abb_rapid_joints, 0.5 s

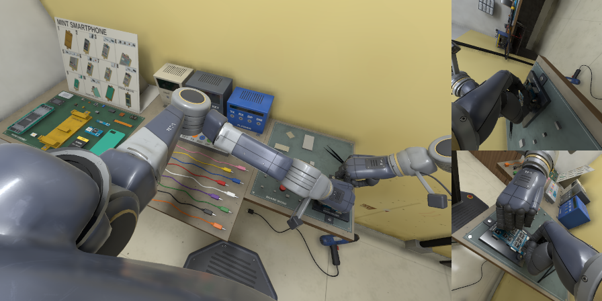R joints 61 83 -101 83 122 -69 -82, 450 -233 40, 0 1 -100, -8 100 1, 0, tips 21 44 81, 17 46 124, 6 44 75, -10 40 66, -23 38 59. L joints 1 73 -102 92 37 -39 10, 393 -197 23, 46 -12 -88, 11 99 -8, 0, tips 17 -41 106, 19 -50 107, 6 -45 63, -10 -43 56, -22 -42 52. Torso joints 520. Base. Camera 100 25 568, 52 21 -83, 37 -93 0
T_ROB_R: MoveAbsJ [60.6,83.2,-101.1,82.7,122.3,-69.2,-82.4], vmax, fine, tool0;
T_ROB_R: g_MoveTo 0.0;
T_ROB_R: Set_thumb [21.1,43.5,80.6];
T_ROB_R: Set_index [17.5,46.1,123.9];
T_ROB_R: Set_middle [5.9,43.5,74.6];
T_ROB_R: Set_ring [-10.0,40.0,66.3];
T_ROB_R: Set_little [-22.5,38.4,59.4];
T_ROB_L: MoveAbsJ [0.7,72.9,-102.3,92.5,36.6,-39.3,10.3], vmax, fine, tool0;
T_ROB_L: g_MoveTo 0.0;
T_ROB_L: Set_thumb [17.3,-41.0,106.0];
T_ROB_L: Set_index [19.4,-50.2,107.2];
T_ROB_L: Set_middle [6.4,-44.7,63.4];
T_ROB_L: Set_ring [-10.1,-42.6,56.3];
T_ROB_L: Set_little [-22.2,-42.2,51.6];
Set_torso [520.5];
Set_base [0.0,0.0,0.0];

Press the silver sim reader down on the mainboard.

T_ROB_R: MoveAbsJ [60.7,83.5,-100.8,83.1,122.4,-69.5,-82.0], vmax, fine, tool0;
T_ROB_R: Set_thumb [21.1,43.7,80.6];
T_ROB_R: Set_index [17.5,47.8,124.8];
T_ROB_R: Set_middle [6.0,44.0,74.7];
T_ROB_R: Set_ring [-9.9,39.8,66.5];
T_ROB_R: Set_little [-22.5,38.4,59.3];
T_ROB_L: g_MoveTo 0.1;
T_ROB_L: Set_thumb [18.2,-45.9,101.9];
T_ROB_L: Set_index [21.4,-46.3,104.1];
T_ROB_L: Set_middle [6.4,-46.6,58.7];
T_ROB_L: Set_ring [-10.0,-44.2,53.1];
T_ROB_L: Set_little [-22.5,-43.5,48.6];
Set_base [-0.1,0.0,0.0];
